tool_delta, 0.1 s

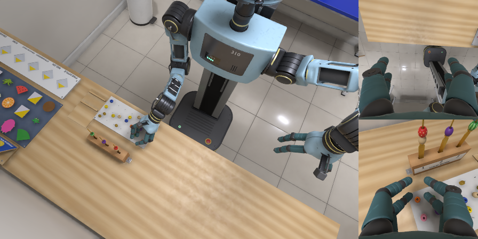R -127 1004 305, -55 70 -45, -64 0 77, 21, tips 19 -19 131, 19 19 131, -19 19 131, -19 -19 131. L 389 622 149, 0 100 0, -89 0 46, 112, tips 19 66 131, 19 -66 131, -19 -66 131, -19 66 131. Base. Camera 1078, 6 93 37, 100 -6 0

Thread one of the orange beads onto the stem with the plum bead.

R479498513496501504499i500499500m500500500r500500500 L500500500 B500500500
